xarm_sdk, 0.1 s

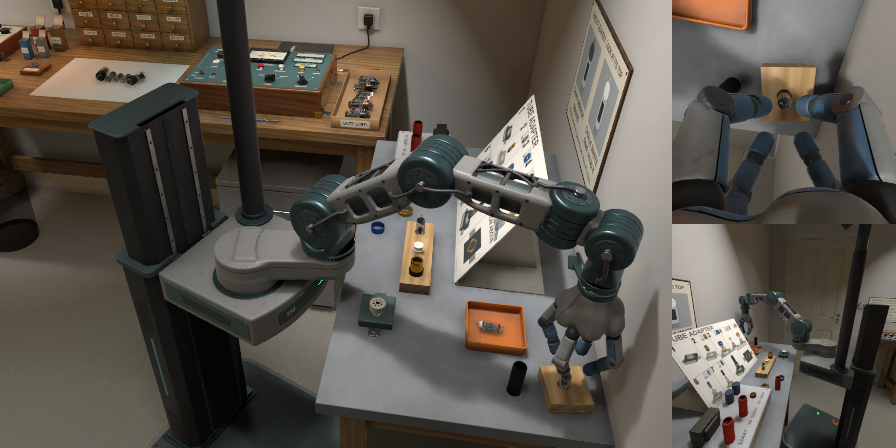R 700 95 106, 0 0 -100, 98 -22 0, 40, tips 0 -30 157, 30 0 158, 0 29 157, -29 0 158. Base. Camera 738 -708 942, -43 66 -61, 84 54 -1
arm.set_servo_cartesian([699.6, 95.0, 105.8, 179.8, 0.0, 77.3])
arm.set_gripper_position(211)
arm.move_thumb(0.0, -29.7, 157.1)
arm.move_index(29.8, 0.0, 157.6)
arm.move_middle(0.0, 29.2, 157.3)
arm.move_ring(-29.3, 0.0, 157.6)
base.move(0.0, 0.0, 0.0)

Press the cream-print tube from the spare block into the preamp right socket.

arm.set_servo_cartesian([699.8, 96.5, 93.1, 179.8, 0.0, 77.1])
arm.set_gripper_position(205)
arm.move_thumb(0.0, -28.3, 156.6)
arm.move_index(25.8, 0.0, 156.6)
arm.move_middle(0.0, 26.1, 156.3)
arm.move_ring(-25.8, 0.0, 156.6)
base.move(0.3, 0.0, 0.0)
